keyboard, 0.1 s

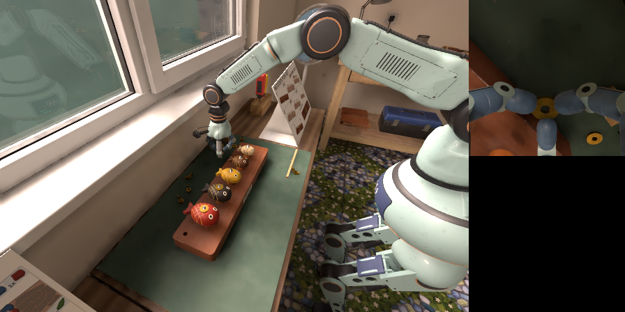R -60 526 678, 0 100 0, 1 0 100, 19, tips 0 -18 132, 14 8 132, -15 8 132. Base. Camera 592, -1 63 78, 100 1 0

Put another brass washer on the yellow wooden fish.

> d6 r14 s20 e2 x15
